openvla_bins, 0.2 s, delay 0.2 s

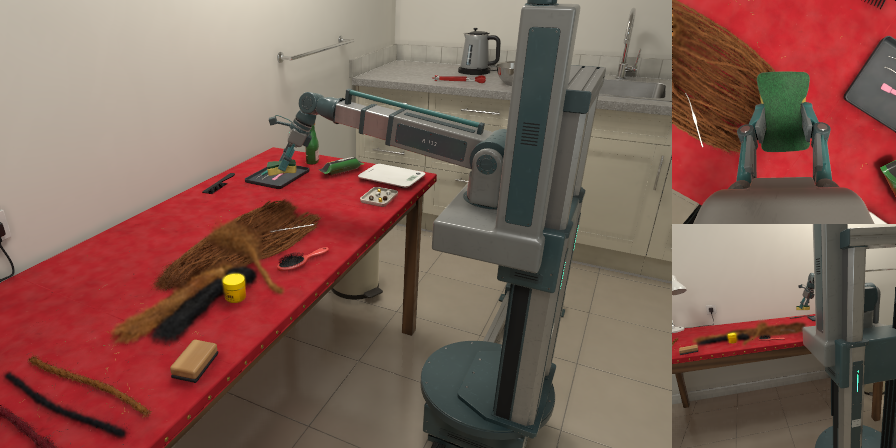R -179 -204 1871, -45 82 36, -8 -44 90, 43. Base. Camera 1539, -2 -90 -44

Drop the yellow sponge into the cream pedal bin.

128 128 128 128 128 128 109 128 104 128
